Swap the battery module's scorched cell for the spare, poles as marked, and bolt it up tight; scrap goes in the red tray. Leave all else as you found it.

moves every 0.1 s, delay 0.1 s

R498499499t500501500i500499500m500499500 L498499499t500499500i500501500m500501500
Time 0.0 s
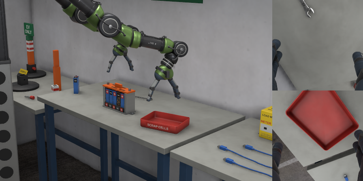C516 R534640707500600500594500535126t500425646i512574647m488574647e470554696 L479640853500600500406500465126t500575645i512426647m488426647e424554820

R500498500500499498500t500509500i500491500m500491500 L500499500501502498500t500491500i500509500m500509500
R504498501501497496500t500512500i500488500m500488500 L503500502503505496500t500488500i500512500m500512500
R511497506502494491500t500511499i500489499m500489499 L509502506505511491500t500489500i500511500m500511500
R520496513503490486500t500510499i500490499m500490499 L515502509508518486500t500489500i500511500m500511500
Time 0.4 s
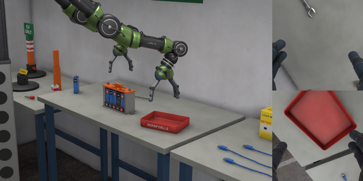C516 R536640708504600501592496538108t500437646i512562647m488562647e469556697 L481640854504600502405505470109t500564646i512438647m488438647e423556818

R522495521504485482500t500511500i500489500m500489500 L513501508510527485500t500489500i500511500m500511500
R520494527504480481500t500512500i500488500m500488500 L505497503511534488500t500489500i500511500m500511500
R509493529501473485500t500512500i500488500m500488500 L491494496509538495500t500489500i500511500m500511500
R495492528498466491500t500512500i500488500m500488500 L478492489508540501500t500489500i500511500m500511500
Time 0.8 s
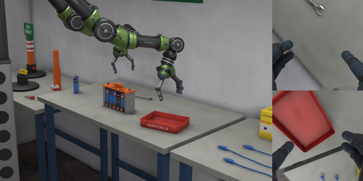C516 R544638716523597508579476557081t500450645i512548647m488548647e462561699 L484640856521597508402520508083t500551646i512451647m488451647e413566811

R481492528494461496500t500512500i500488500m500488500 L467490483505540506500t500489500i500511500m500511500
R472492530493459499500t500512500i500488500m500488500 L458490478504540509500t500489500i500511500m500511500
R465492532492459501500t500512500i500488500m500488500 L452489474501539511500t500489500i500512500m500512500
R459493535491459502500t500512500i500488500m500488500 L446490471499538513500t500488500i500512500m500512500
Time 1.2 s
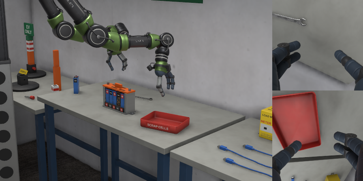C516 R536635727521597512543480588052t500465646i512534647m488534647e452568703 L471637849516599504416511553056t500537646i512464647m488464647e398576802

R452494537491459504500t500512500i500488500m500488500 L448491471497536512500t500488500i500512500m500512500
R447494538492459505500t500505500i500496500m500496500 L453493474496534509500t500487500i500513500m500513500
R443494537492459507500t500509498i500493499m500493499 L461494478497535506500t500494498i500505499m500505499
R440495536492460508500t500504500i500496500m500496500 L467494482498538503500t500485495i500512497m500512497
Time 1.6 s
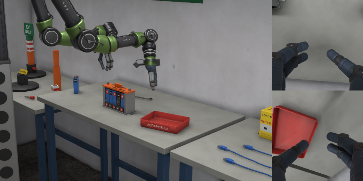C516 R519633740510599510496491599032t500476645i512524646m488524646e439574706 L455634840504600496445505583029t500523646i512477647m488477647e382582794

R443496535493460508500t500504500i500495500m500495500 L471493484499541501500t500495499i500504499m500504499
R449496535495461507500t500508498i500493499m500493499 L472493485498542500500t500489497i500509498m500509498
R456496536497460505500t500518493i500486495m500486495 L472493484498542500500t500504502i500498501m500498501
R462497538499459503500t500503499i500497499m500497499 L472494484498542500500t500505502
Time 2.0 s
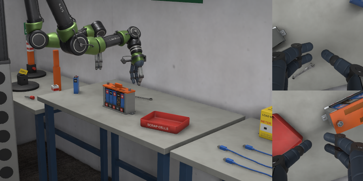C516 R500632753499600504450496587011t500487643i512515645m488515645e429577707 L445632835500600493492507599012t500514643i512485645m488484645e367584787

R465497540501458501500t500493503i500504502m500504502 L473494485499541500500
R467497541501458501500 L474494486499539500500i500498501m500498501
R467497541501458501500 L479494489499532500500
R467497541501458501500 L484496491499523500500
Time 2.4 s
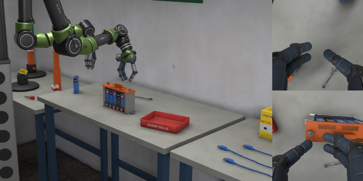C516 R488631767495600502414495551021t500480645i512518647m488518647e423578707 L436630830497600492538509592022t500520645i512480647m488480647e354583781

R468497541501457501500i500501500m500501500 L491498495500514500500
R468497542501457502500 L496499497
R468497542501458502500
R468497542501458501500
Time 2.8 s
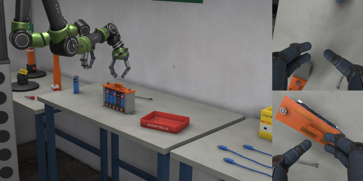C516 R477630782493600499400493502022t500480646i512519647m488519647e419579709 L434629829496600493549509587023t500520645i512480647m488480647e351583779

R469497539501460501500
R472497535501463501500
R477498527500471501500
R484498519500479501500
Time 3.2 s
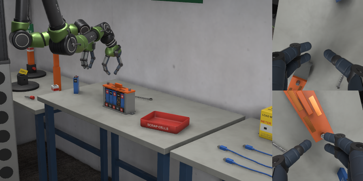C516 R468630795493600496409492458022t500480646i512519647m488519647e418578713 L434629829496600492549509587023t500520645i512480647m488480647e351583779

R490498511501488501500
hold
hold
R499500498500500500500
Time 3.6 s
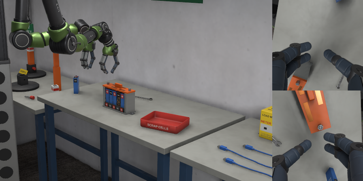C516 R465629798492600496414491449022t500480646i512519647m488519647e418577714 L434629829496600492549509587023t500520645i512480647m488480647e351583779

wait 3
L499499498
R499499498
L498499498
hold
